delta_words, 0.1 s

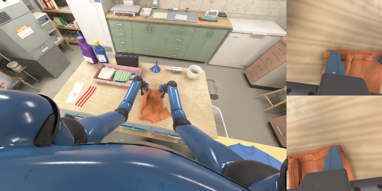R 172 783 539, -21 90 38, 93 30 -20, 0. L 32 783 557, 34 91 23, 93 -30 -20, 0. Base. Camera 803, 0 85 53, 100 0 0

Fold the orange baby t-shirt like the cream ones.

R right 4 down 2 near 1 tipaway 0 L down 2 tipaway 0 B500500500
